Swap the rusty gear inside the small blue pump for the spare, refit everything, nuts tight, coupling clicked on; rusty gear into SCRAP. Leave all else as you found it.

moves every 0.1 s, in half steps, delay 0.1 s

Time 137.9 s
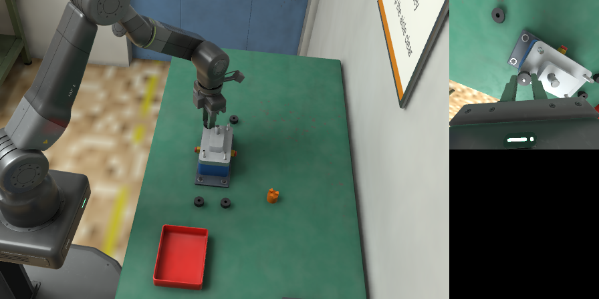C548 R505768517500600500557500418027e444646487

R498496499500390500500
R498496499501392498500
R498496499501392498500
R498496499500390500500
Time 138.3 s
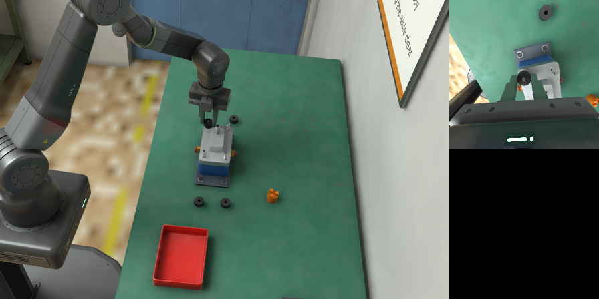C548 R505768517500600500599500486027e444646487

R498496499500390500500
R498496499501390498500
R498496499501390498500
R498496499500392500500
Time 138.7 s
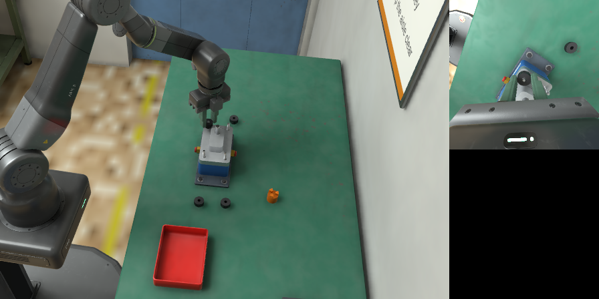C548 R505768517500600500577500563027e444646487

R498496499501398498500
R498496499501436498500
R498496499500478500500
hold
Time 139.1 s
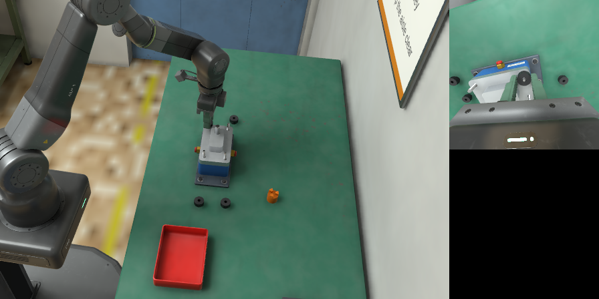C548 R505768517500600500520500598027e444646487

hold
R496496498500500500510
R496496498500500500508
hold
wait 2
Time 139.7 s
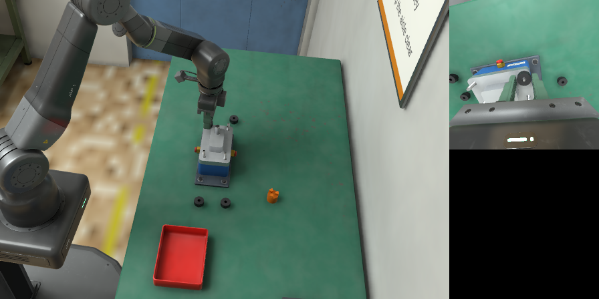C548 R505768517500600500519500598035e444646487

hold
R499498497500524500500
R499496497501568498500
R498494499501600498500
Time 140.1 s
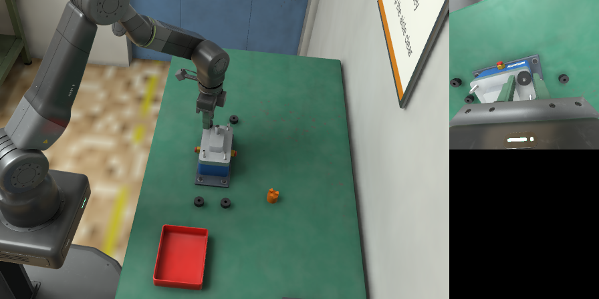C548 R505768517500600500533500595035e444646487

R498492499500608500500
R498492499502608501500
R498492499502610501500
R497494496500610500500
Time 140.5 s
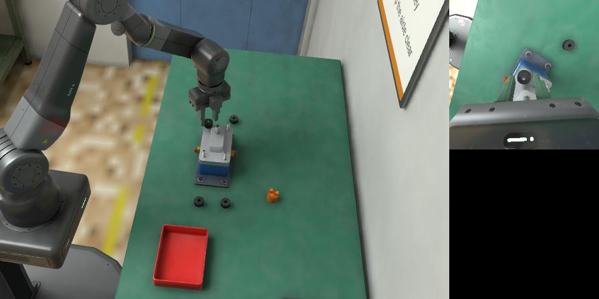C548 R505766517500600501591500542035e443645486

R499496497500608500500
R498498499500608500500
R498498499500610500500
R498498499500610500500
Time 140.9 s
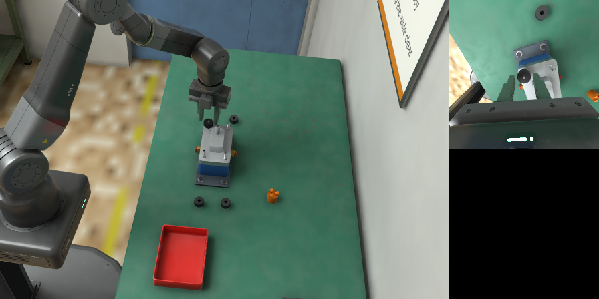C548 R505766517500600500592500462035e443645486

R498498499500610500500
R496498498500608500500
R497498496502608501500
R499498497503610499500
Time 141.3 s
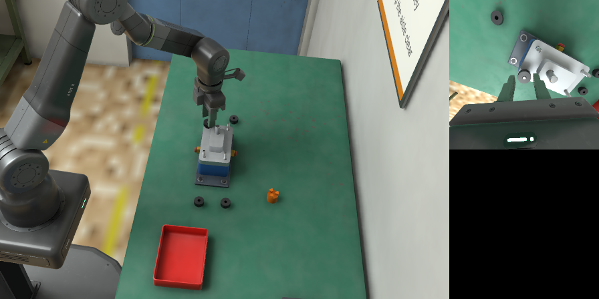C548 R505766517500600500535500406035e443645486

R499498497500610500500
R498498499500608500500
R498500499500608500500
R498500499500610500500
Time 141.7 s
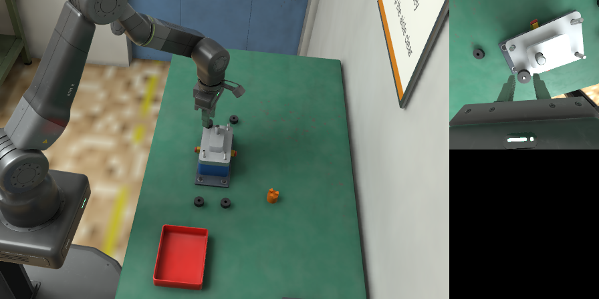C548 R505766517500600500454500411035e443645486

R498502499500610500500
R498504499501608498500
R496506498501608498500
R497506496500610500500
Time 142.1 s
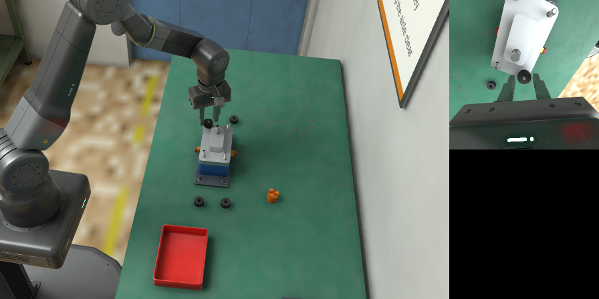C548 R505767517500600500404500473035e443645487

R499506497502610501500
R498502499502584501500
R498500499500540500500
hold
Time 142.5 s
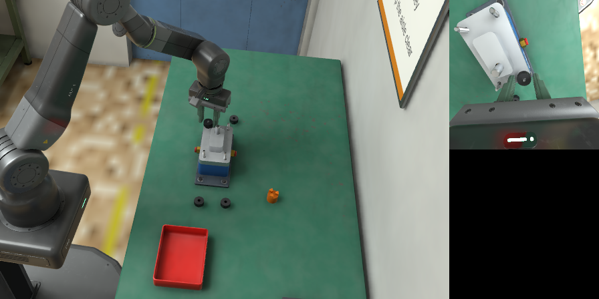C548 R505768517500600500408499540035e444646487

hold
hold
R497498496501500498465
hold
R498498499500500500500
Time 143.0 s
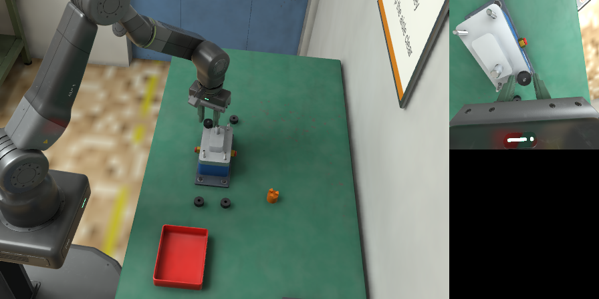C548 R505768517500600500409500541035e444646487

hold
R498498499
hold
R498498499500474500500
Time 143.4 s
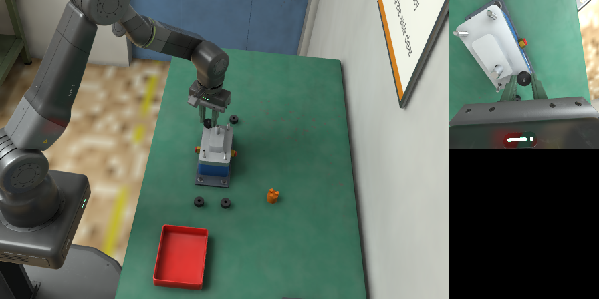C548 R505768517500600500409500541027e444646487

R498498499500426500500
R498498499500394500500
R498498499500384500500
R498498499500382500500
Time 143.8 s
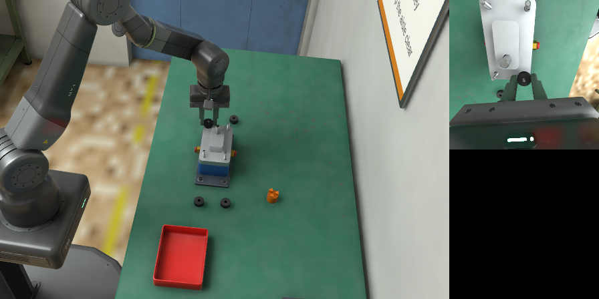C548 R505768517500600500401500484027e444646487

R498498499500384500500
R496498498500384500500
R496498498500382500500
R496498498498382499500
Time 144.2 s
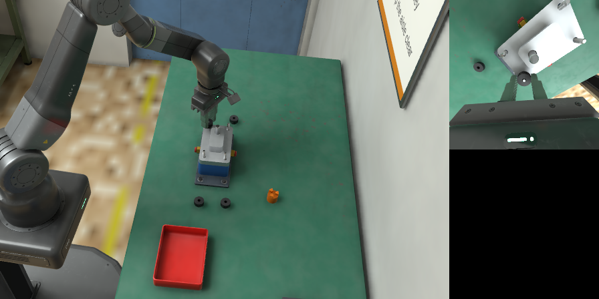C548 R505768517500600501449501414027e444646487

R496498498498382499500
R496498498500382500500
R498496499500382500500
R498494499498382499500
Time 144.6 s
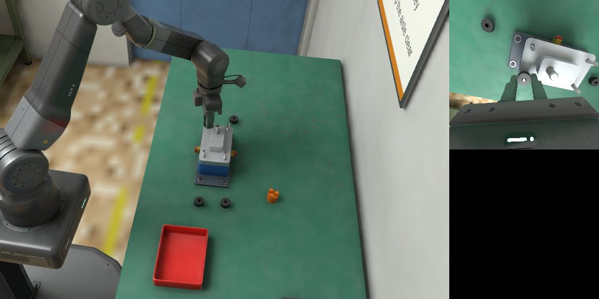C548 R505768517500600501535501406027e444646487

R497494496498382499500
R497496496500410500500
R498496499500456500500
hold
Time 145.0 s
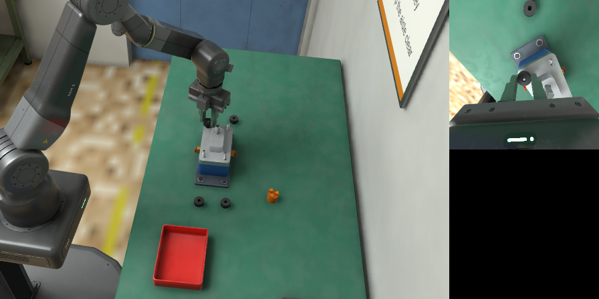C548 R505767517500600500589500454027e444645487

R498498499
hold
R499486497
R497464496
R496450503
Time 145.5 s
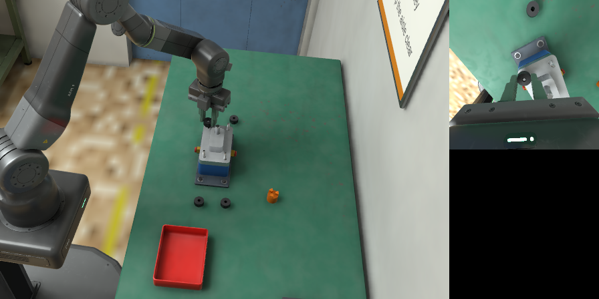C548 R505766517500600500589500455027e443645486

R499448511500498500500
R502474532500494500500
R502514559500488500500
R504552578500484500500
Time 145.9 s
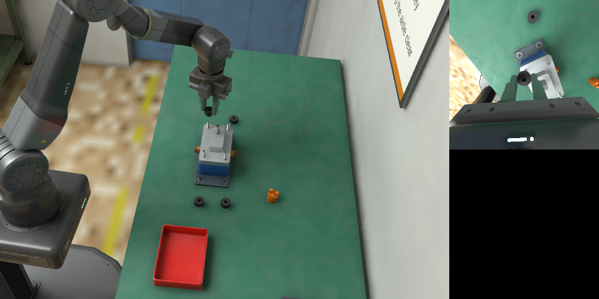C548 R505757520500600500590500457027e440643485

R506578583500484500500
R506584579503484499500
R503576568503486499500
R501566547503490499500
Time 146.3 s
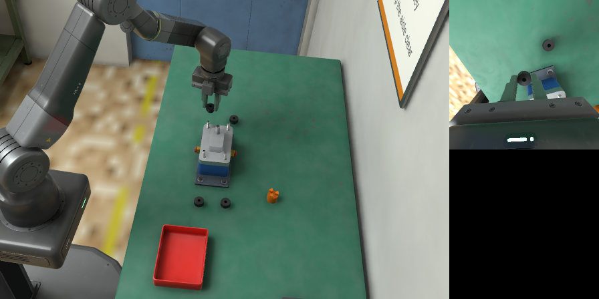C548 R507773538500600500595500468027e446655499

R499558524
R501544507500498500500
R500530500
R498516499
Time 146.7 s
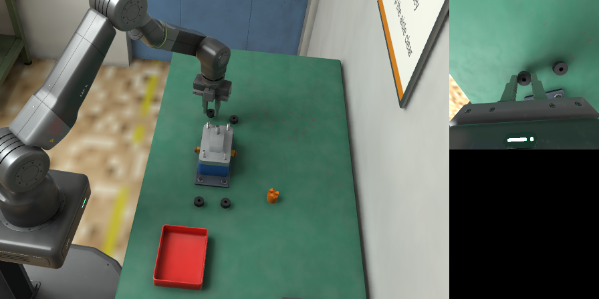C548 R508786545500600500596500473027e450664507

hold
R496498498
hold
hold
R499498497501500498530
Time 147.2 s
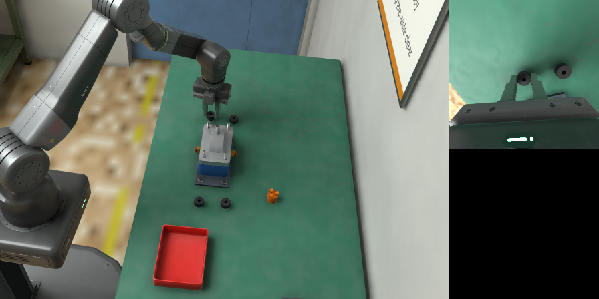C548 R507788545500600500596500473027e451665508

hold
hold
hold
hold
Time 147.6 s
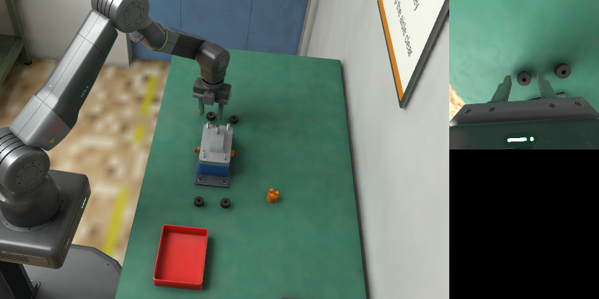C548 R508788545500600500596500473057e451665507

hold
R497488492
R500472478500498500500
R503446457500494500500
R505420436500492500500
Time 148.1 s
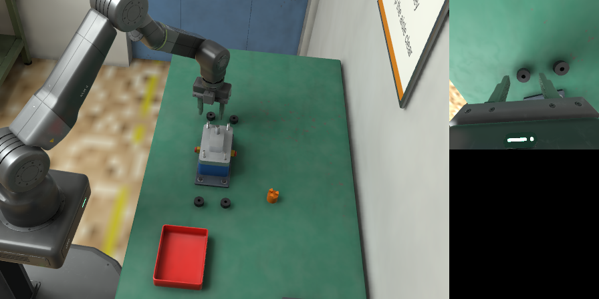C548 R508785543501600500596500474057e450663506

R505406420500490500500
R505408411500490500500
R506424401499488502500
R509446391499486502500
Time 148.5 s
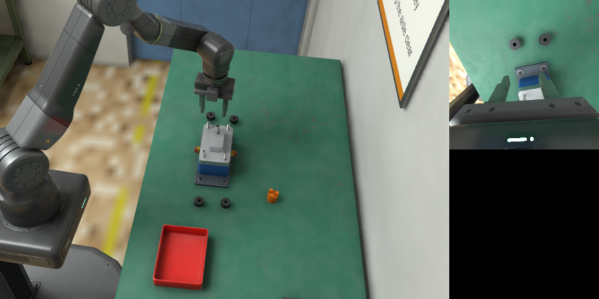C548 R509767527501600501598499480057e446649492

R509472395500486500500
R506494414498488499500
R503520444
R502548472
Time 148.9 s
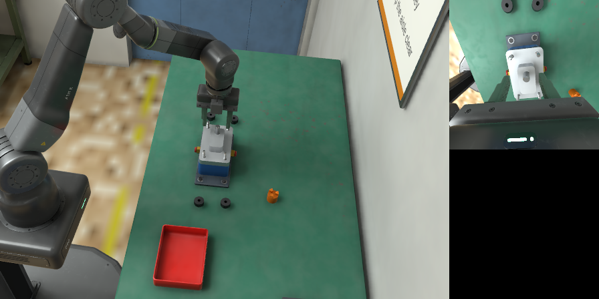C548 R511760505500600501600500490057e444642479

R501556489500498500500
R499544497
R496524498
hold
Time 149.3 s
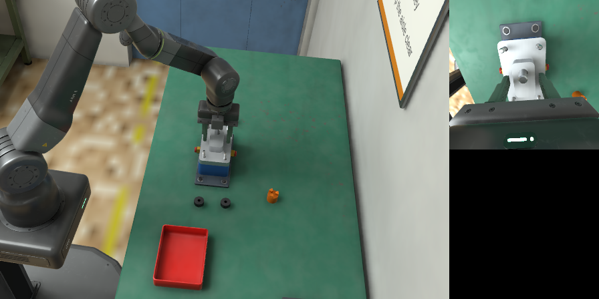C548 R512770502500600500600500492057e449646481

hold
hold
hold
R498498499500502500460
R498498499500500500460
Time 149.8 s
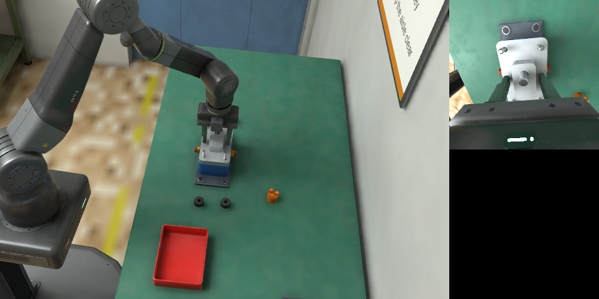C548 R511772502500600500600500492057e450646481

R498498499500500500460
hold
R496498498500500500460
hold
R498490499
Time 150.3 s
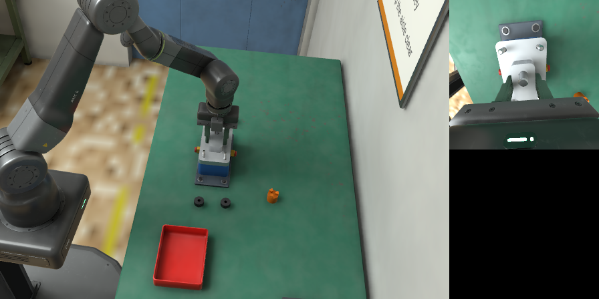C548 R511771502500600500600500492040e450646481

R498474499
R499454497
R497442496
R497434496
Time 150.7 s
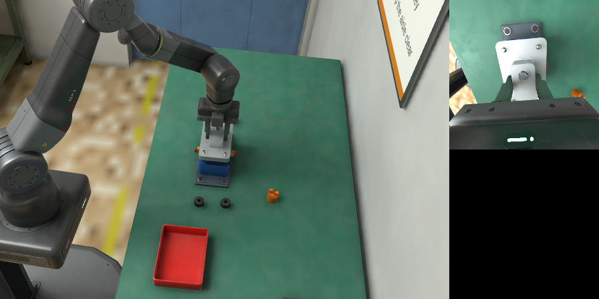C548 R511766502500600500600500492040e447644480

R499428497
R504430497
R512440497
R538464496
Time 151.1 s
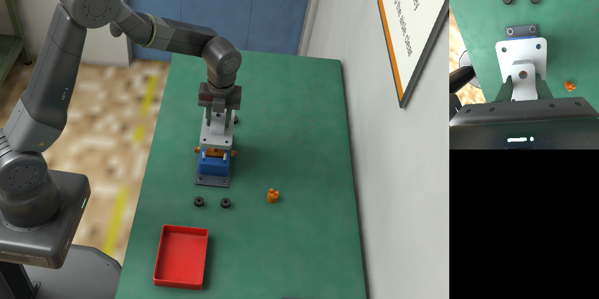C548 R512752501500600500600500492040e441639476

R567498495
R588530492
R596550491
R588566492
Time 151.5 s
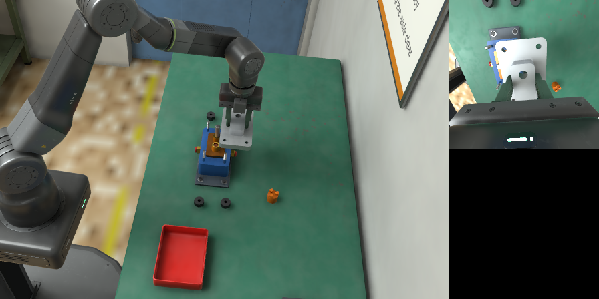C548 R528754500499600500600501492040e450645477

R575582492
R561588494
R549584495
R533572496
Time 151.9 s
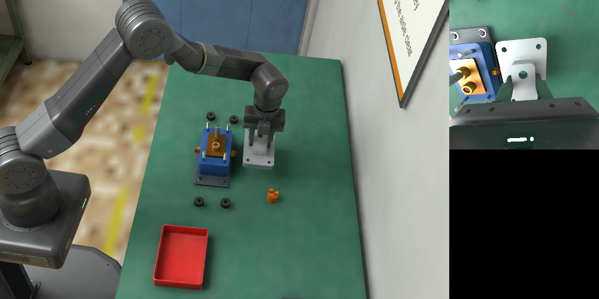C548 R544772499499600500600501492040e467661480

R517560497
R504544497
R498526499
R496510498
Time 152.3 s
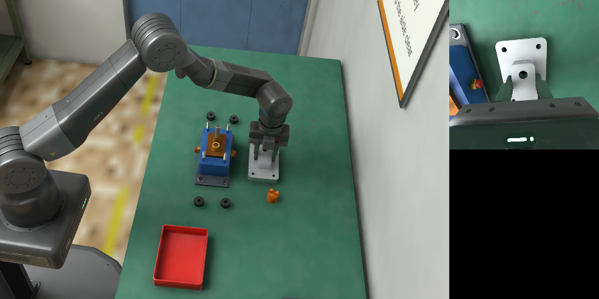C548 R548785499500600500600500492040e474671482

R498500499
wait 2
R496496498
R496498498500500500512
hold
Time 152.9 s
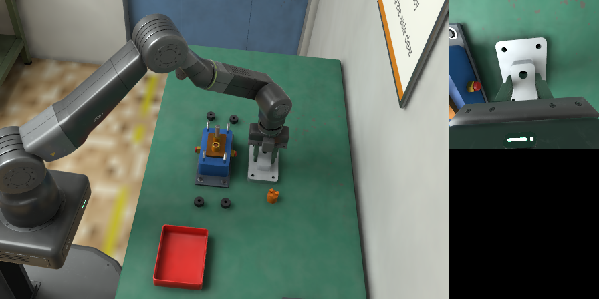C548 R548787499500600500600500492040e475672483

hold
hold
hold
hold
R498490499
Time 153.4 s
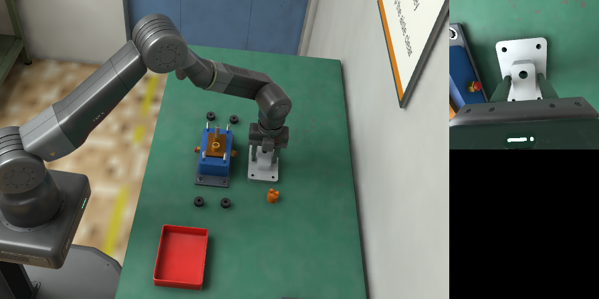C548 R548787499500600500600500492052e475672483

R498472499
R492446498
R481422498
R460416496
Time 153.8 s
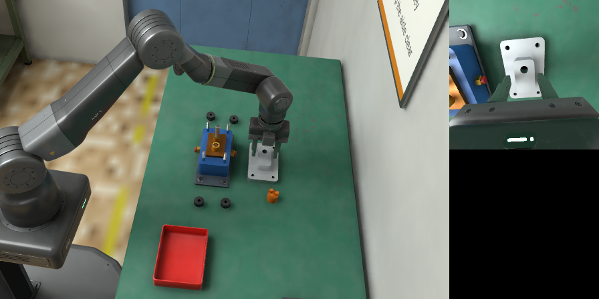C548 R547779499500600500600500492052e473669482

R434422494
R411436495
R400452496
R399466493
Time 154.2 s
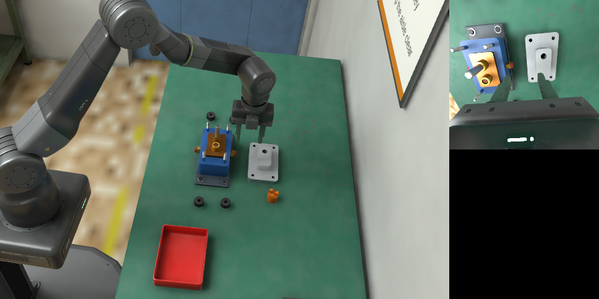C548 R531763498500600500600500492052e460653479

R405476494500500500500
R422496495
R446520496
R472544498
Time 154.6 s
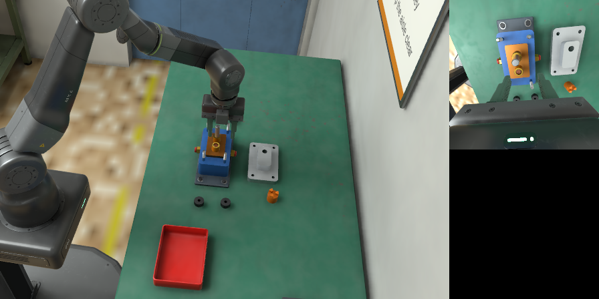C548 R513761497501600500600499491052e446642476

R490558497
R496554498
R498536499
R498518499
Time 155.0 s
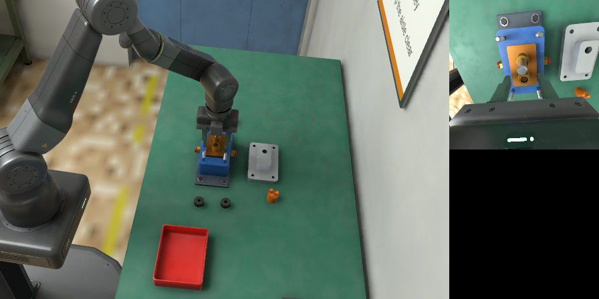C548 R511772497500600500600500491052e449645479

R497506496
hold
R498498499
hold
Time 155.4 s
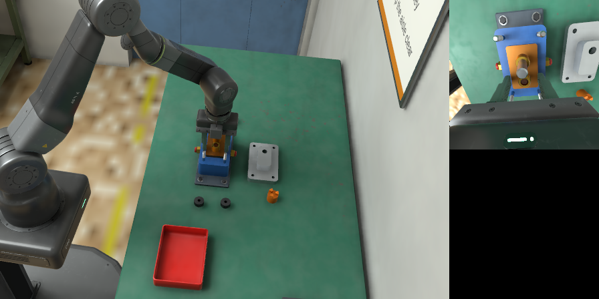C548 R511774497500600500600500491052e451647480

hold
R499498497500500500460
R499498497500500500460
R496498498500500500460
R496498498
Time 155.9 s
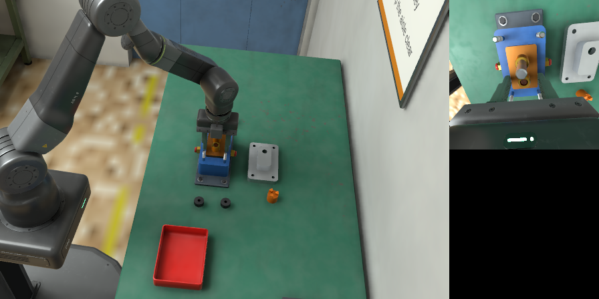C548 R511774497500600500600500491052e451647480

R498498499500500500463
hold
R496496498
R497482496
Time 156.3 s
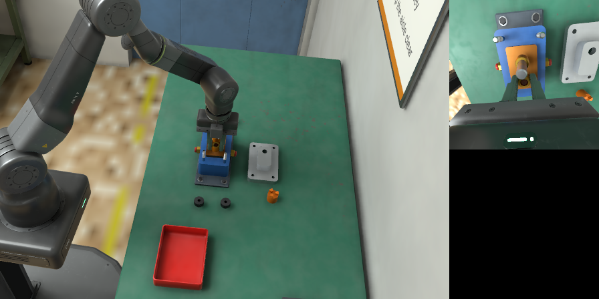C548 R511774497500600500600500491023e451647480

R499462497
R499440497
R501430494
R514444480
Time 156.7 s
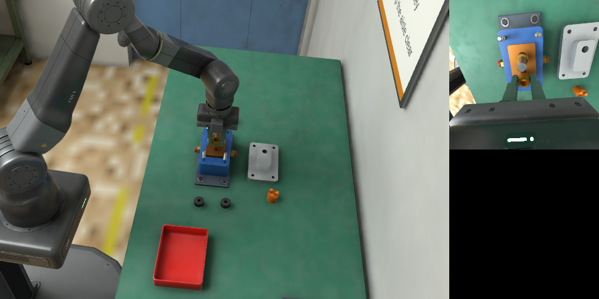C548 R511767497500600500600500491023e447643477

R530470461
R548498439
R562516423
R561528425
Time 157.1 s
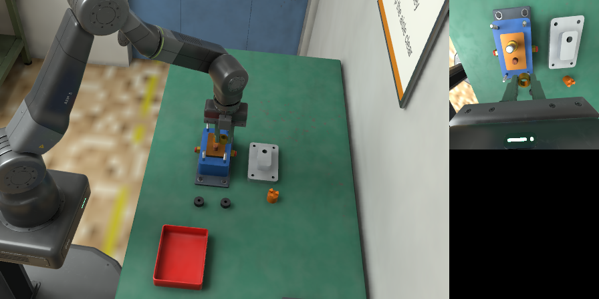C548 R517759489500600500600500492023e448642472

R553534432
R552546434
R553562432
R541578447
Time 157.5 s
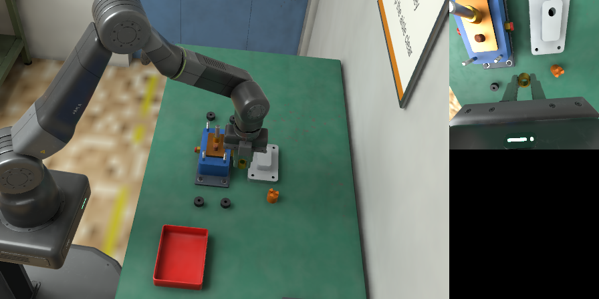C548 R530767474500600500600500492023e460649467

R526582466
R511572483
R503558495
R498540499
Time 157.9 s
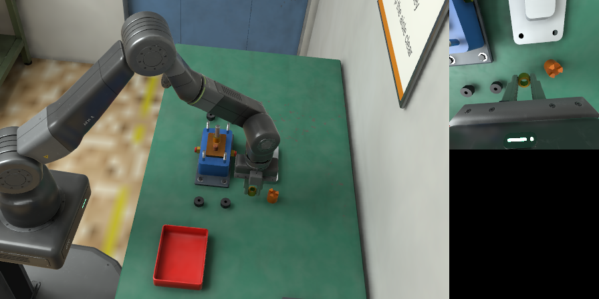C548 R537785466500600500600500491023e472660465

R497524501
hold
hold
R498498499
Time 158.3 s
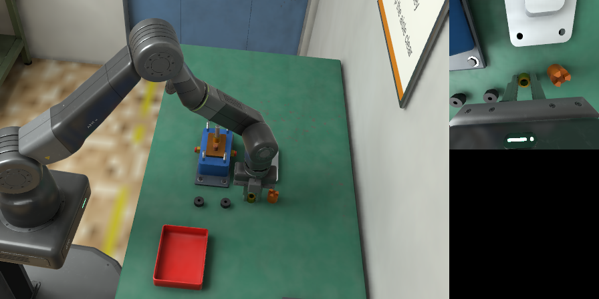C548 R537791466500600500600500491023e475663466

hold
R498498499500500500515
hold
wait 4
R496496498
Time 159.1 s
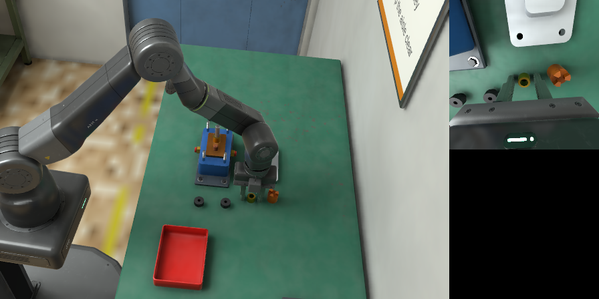C548 R537791466500600500600500491038e475664466

R496480498
R497458501
R491428509
R482408523
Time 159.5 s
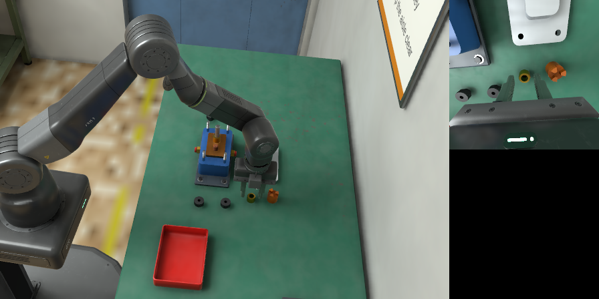C548 R537785466500600500600500491038e472661466

R469406545
R459416562
R447432577
R444446584
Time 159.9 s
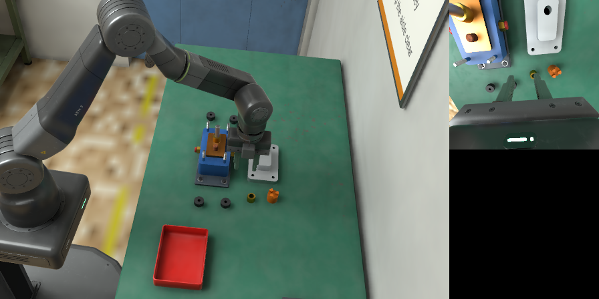C548 R530766477500600500600500491038e460649468

R441460589
R440470591
R444480584
R451492569
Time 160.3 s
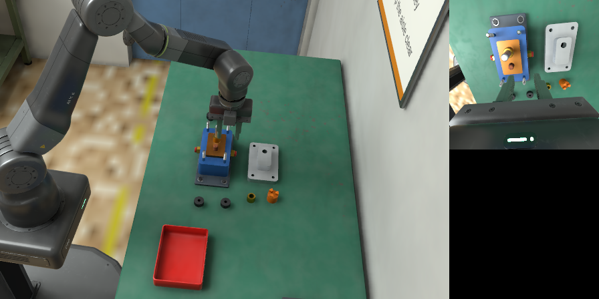C548 R518758497500600499600500491038e448643475

R467518544
R484544523
R494562508
R497566501
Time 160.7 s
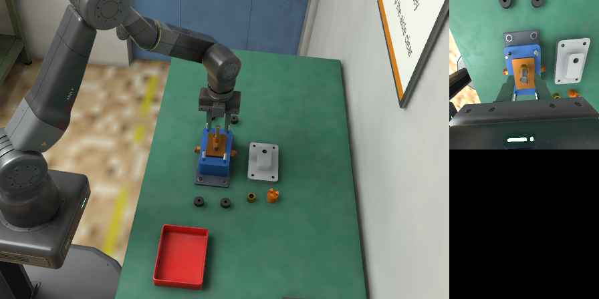C548 R512764506500600499600500491038e446644481

R496550498
R497528496
R499510497
R498502499
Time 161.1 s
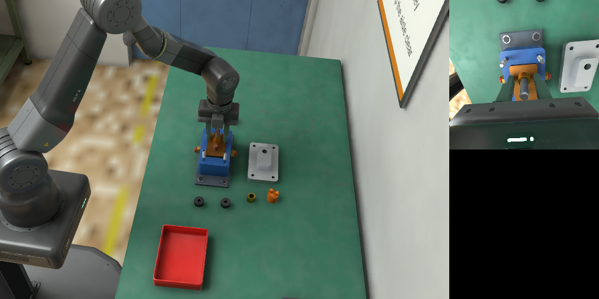C548 R512774506500600500600500491038e450648484

hold
hold
R497498496501500498462
hold
hold
